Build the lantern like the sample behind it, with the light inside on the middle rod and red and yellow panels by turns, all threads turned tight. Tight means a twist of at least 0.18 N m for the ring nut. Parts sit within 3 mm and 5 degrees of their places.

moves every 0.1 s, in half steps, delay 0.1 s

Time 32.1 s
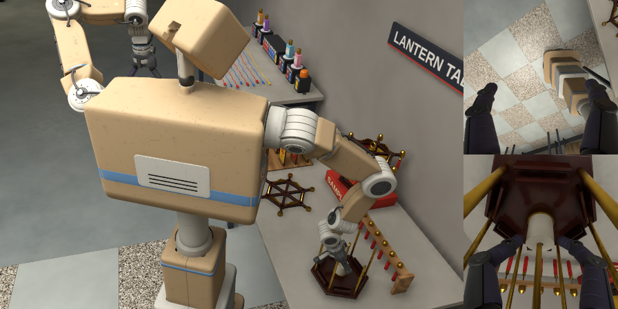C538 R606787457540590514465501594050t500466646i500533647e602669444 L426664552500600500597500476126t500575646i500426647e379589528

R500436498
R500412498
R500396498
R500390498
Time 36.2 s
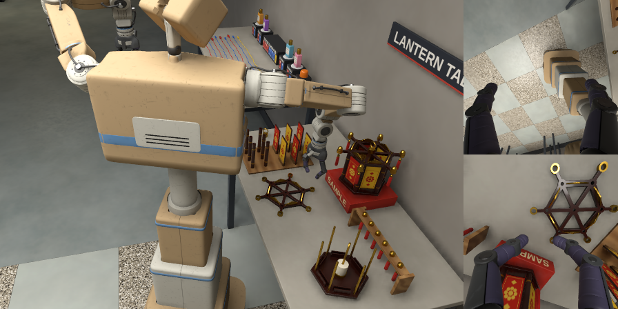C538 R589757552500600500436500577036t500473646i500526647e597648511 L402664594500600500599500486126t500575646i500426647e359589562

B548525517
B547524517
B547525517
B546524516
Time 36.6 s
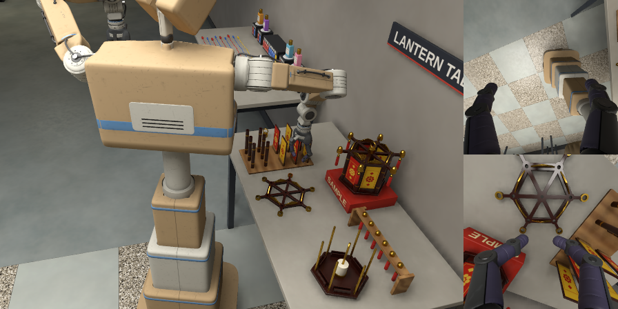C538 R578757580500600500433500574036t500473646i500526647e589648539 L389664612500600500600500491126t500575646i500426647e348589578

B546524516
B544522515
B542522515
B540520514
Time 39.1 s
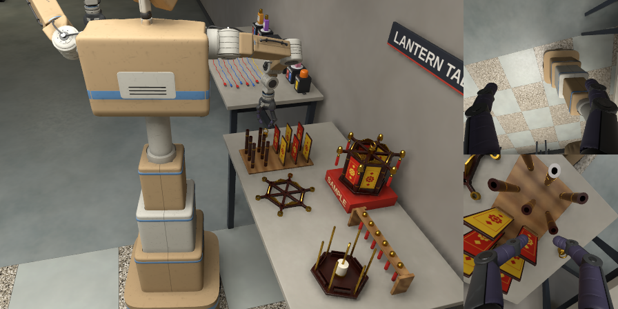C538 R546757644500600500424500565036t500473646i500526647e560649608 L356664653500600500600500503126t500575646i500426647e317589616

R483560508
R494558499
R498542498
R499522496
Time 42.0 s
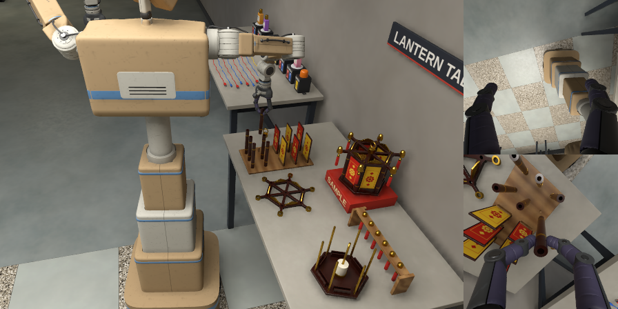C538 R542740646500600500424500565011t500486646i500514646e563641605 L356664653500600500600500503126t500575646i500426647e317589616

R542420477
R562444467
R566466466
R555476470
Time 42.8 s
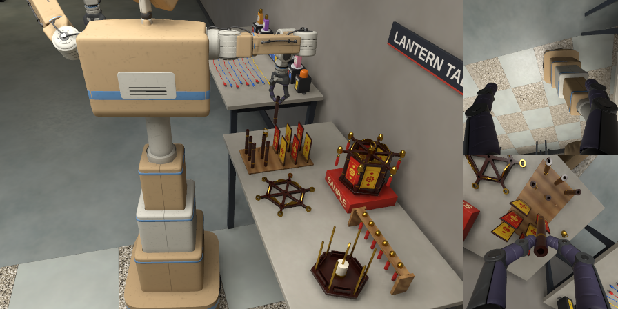C538 R559721638499600500423499564011t500486646i500514646e570632590 L356664653500600500600500503126t500575646i500426647e317589616

hold
B499499497
B494497489
B487493478
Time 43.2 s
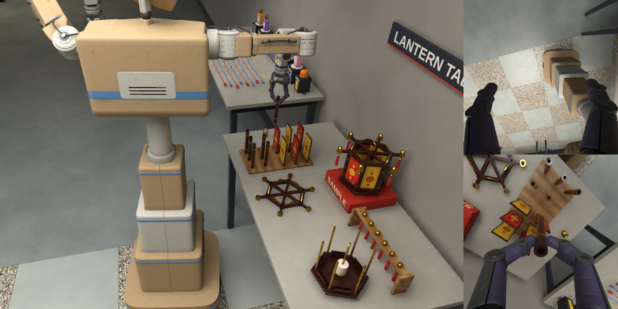C538 R559721638499600500423500564011t500486646i500514646e570632590 L356664653500600500600500503126t500575646i500426647e318589616

B480489466
B473486455
B468484445
B462481435
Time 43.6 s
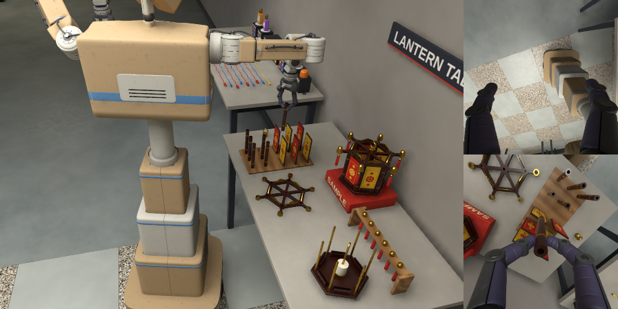C538 R569720618500600500429500571011t500486646i500514646e576632569 L368664652500600500600500494126t500575646i500426647e326589618

B458479428
B454478423
B452478420
B451477418
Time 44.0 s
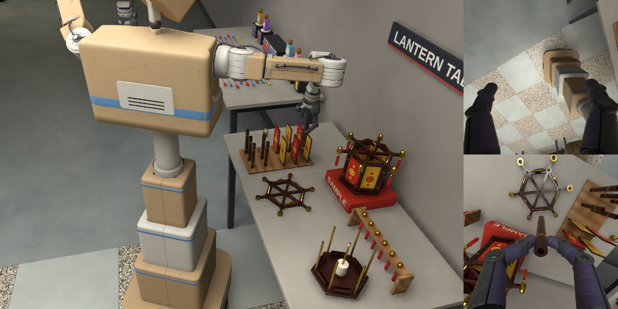C538 R585721572499600500445500584011t500486646i500514646e581632522 L395664645500600500597500474126t500575646i500426647e347589621

B453478420
B453478420
B456479426
B459480431
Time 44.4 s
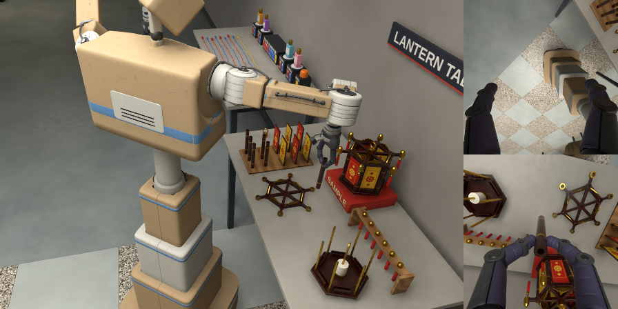C538 R591721515499600500466499594011t500486646i500514646e576632469 L423664630500600500588500452126t500575646i500426647e371589618

B464482439
B470485448
B477488459
B483491470
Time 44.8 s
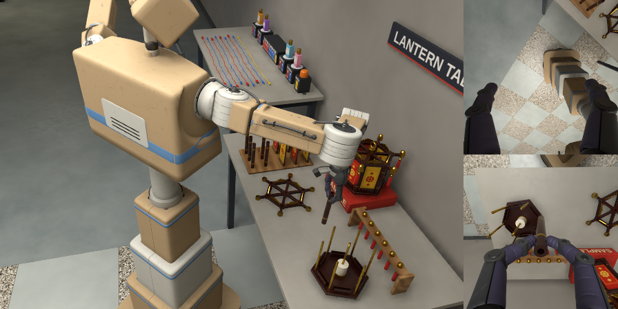C538 R586721472500600501483499599011t500486646i500514646e563632429 L442664615499600500578500437126t500575646i500426647e388589613

B490495483
hold
hold
hold
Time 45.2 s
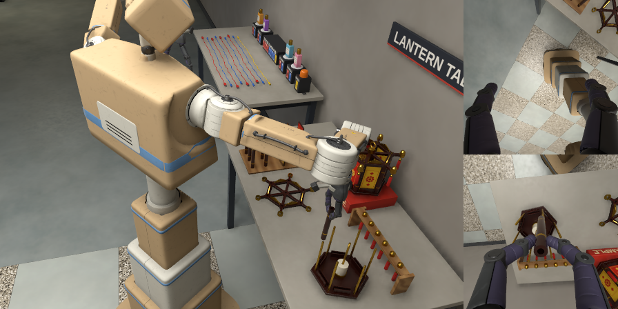C538 R583721458500600501489499599011t500486646i500514646e558632417 L447664609500600500574500433126t500575646i500426647e394589610

hold
hold
hold
hold
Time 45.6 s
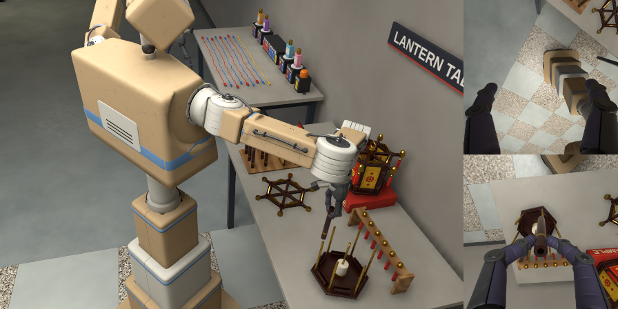C538 R583721459500600500489500599011t500486646i500514646e557632416 L447664610500600500574500433126t500575646i500426647e394589610

hold
R500502508
R503508514498498500500
R504512511
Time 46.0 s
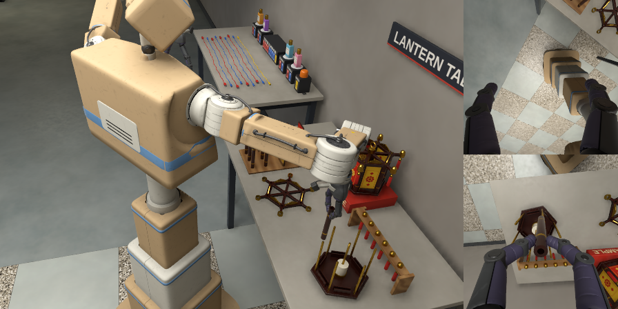C538 R583721459500600500489500599011t500486646i500514646e558632417 L447664610500600500574500433126t500575646i500426647e394589610

R502514508498500498500
R498508502
R496502501
hold
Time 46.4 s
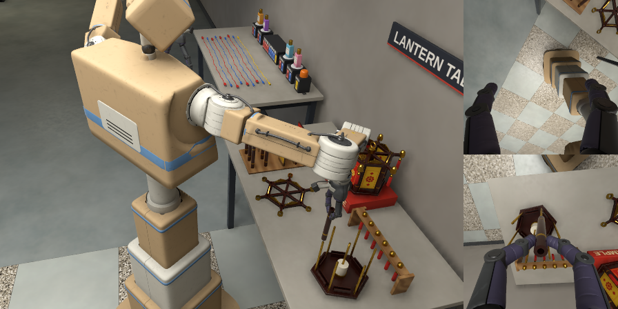C538 R585724461500600499489501599011t500486646i500514646e559633420 L447664610500600500574500433126t500575646i500426647e394589610

L496498499
hold
hold
R498506500
R496516501
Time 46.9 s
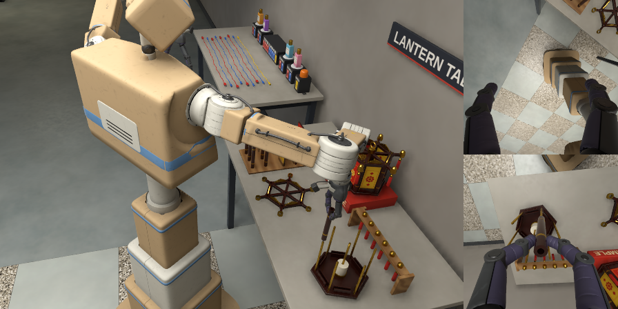C538 R584724461500600499489501599011t500486646i500514646e559633420 L447664610500600500574500433126t500575646i500426647e394589610

R496520499
R498516498
R498508498
hold
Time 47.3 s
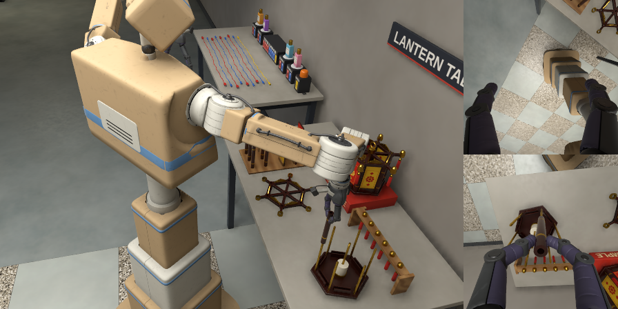C538 R585729461500600499489501599011t500486646i500514646e560635421 L447664610500600500574500433126t500575646i500426647e394589610

Rt500511495i500485494
R496496501
hold
hold
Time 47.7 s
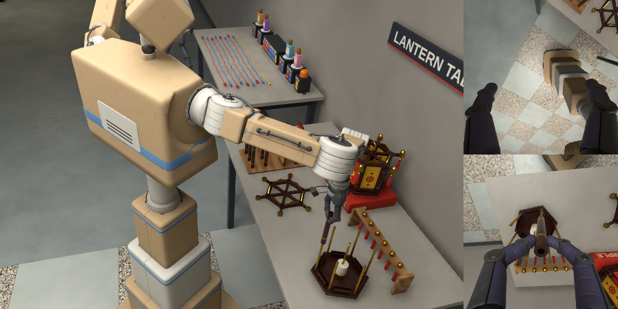C538 R585729461500600499489501599011t500486646i500514646e560635421 L447664610500600500574500433126t500575646i500426647e394589610

R496516499
R496538499500498498500
R498558500
R498572500
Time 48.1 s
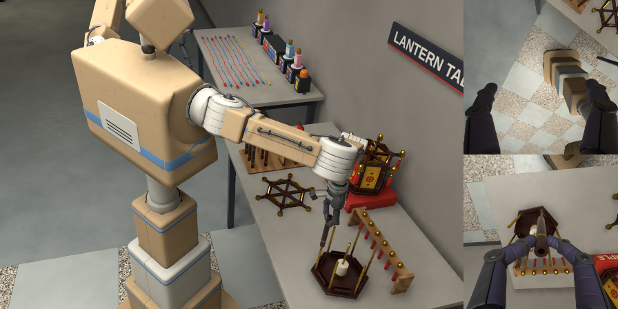C538 R584734461500600499488501599011t500486646i500514646e560636422 L447664610500600500574500433126t500575646i500426647e394589610

R498578498
R496580499
R496580501
R498578500
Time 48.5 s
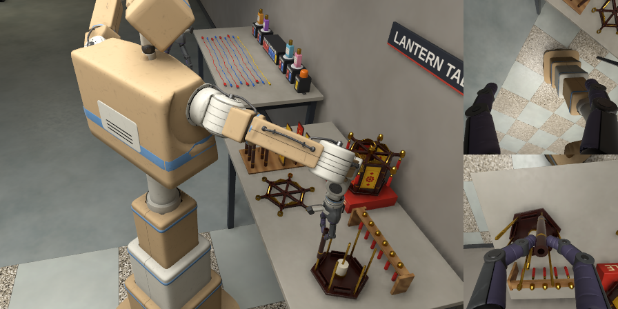C538 R585752461500600498488502599011t500486646i500514646e562643428 L447664610500600500574500433126t500575646i500426647e394589610

R498570500
R498558500
R498544500
R496530501
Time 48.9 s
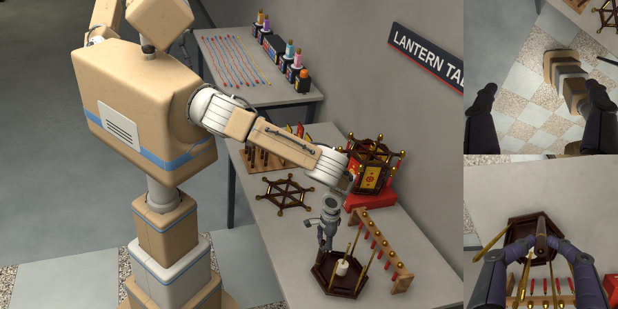C538 R585766461500600498488502599011t500486646i500514646e561652435 L447664610500600500574500433126t500575646i500426647e394589610

R496514501
hold
hold
hold
Rt500508497i500489496
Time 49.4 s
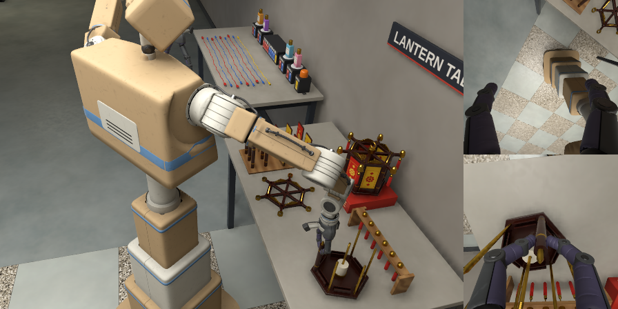C538 R585769461501600499488501599012t500486646i500514646e561656437 L447664610500600500574500433126t500575646i500426647e394589610

Rt500503499i500496499
Rt500499500i500501500
Rt500497500i500503500
Rt500495500i500505500
Rt500493500i500508500
Rt500494500i500506500
R498496498
